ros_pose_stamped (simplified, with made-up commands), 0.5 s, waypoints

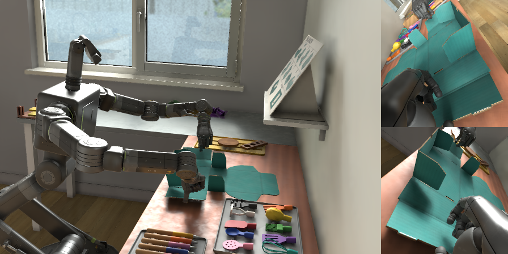R 590 -262 31, 2 11 -99, 13 99 11, 24, tips 17 20 106, 16 75 107, 6 43 75, -10 40 66, -21 39 60. L 585 223 29, 1 -10 -99, -15 98 -10, 25, tips 17 -19 106, 16 -75 108, 6 -44 74, -10 -40 66, -21 -39 60. Base. Camera 729 -1595 731, -10 95 -30, 99 12 4
right_pose: {position: {x: 0.5901, y: -0.2624, z: 0.0309}, orientation: {x: 0.063, y: 0.996, z: 0.055, w: 0.005}}
right_gripper: {position: 0.0241}
right_thumb: {thumb_x: 0.0172, thumb_y: 0.0199, thumb_z: 0.1055}
right_index: {index_x: 0.0164, index_y: 0.0747, index_z: 0.1074}
right_middle: {middle_x: 0.0061, middle_y: 0.0435, middle_z: 0.0745}
right_ring: {ring_x: -0.0097, ring_y: 0.0401, ring_z: 0.0665}
right_little: {little_x: -0.0208, little_y: 0.0387, little_z: 0.0598}
left_pose: {position: {x: 0.5845, y: 0.2228, z: 0.0294}, orientation: {x: -0.074, y: 0.996, z: -0.052, w: 0.004}}
left_gripper: {position: 0.0252}
left_thumb: {thumb_x: 0.0169, thumb_y: -0.0190, thumb_z: 0.1061}
left_index: {index_x: 0.0164, index_y: -0.0748, index_z: 0.1079}
left_middle: {middle_x: 0.0061, middle_y: -0.0435, middle_z: 0.0743}
left_ring: {ring_x: -0.0098, ring_y: -0.0404, ring_z: 0.0662}
left_little: {little_x: -0.0215, little_y: -0.0391, little_z: 0.0599}
base: {forward: 0.0000, left: 0.0000, turn_left: 0.000}

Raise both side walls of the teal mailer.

right_pose: {position: {x: 0.5901, y: -0.2625, z: 0.0004}, orientation: {x: 0.063, y: 0.996, z: 0.068, w: 0.005}}
right_gripper: {position: 0.0246}
right_thumb: {thumb_x: 0.0167, thumb_y: 0.0201, thumb_z: 0.1061}
right_index: {index_x: 0.0163, index_y: 0.0747, index_z: 0.1068}
right_middle: {middle_x: 0.0069, middle_y: 0.0435, middle_z: 0.0741}
right_ring: {ring_x: -0.0098, ring_y: 0.0402, ring_z: 0.0668}
right_little: {little_x: -0.0205, little_y: 0.0387, little_z: 0.0598}
left_pose: {position: {x: 0.5847, y: 0.2233, z: -0.0006}, orientation: {x: -0.075, y: 0.995, z: -0.066, w: 0.005}}
left_gripper: {position: 0.0246}
left_thumb: {thumb_x: 0.0166, thumb_y: -0.0193, thumb_z: 0.1065}
left_index: {index_x: 0.0164, index_y: -0.0749, index_z: 0.1079}
left_middle: {middle_x: 0.0061, middle_y: -0.0438, middle_z: 0.0748}
left_ring: {ring_x: -0.0098, ring_y: -0.0405, ring_z: 0.0663}
left_little: {little_x: -0.0213, little_y: -0.0391, little_z: 0.0599}
base: {forward: -0.0002, left: 0.0001, turn_left: 0.000}
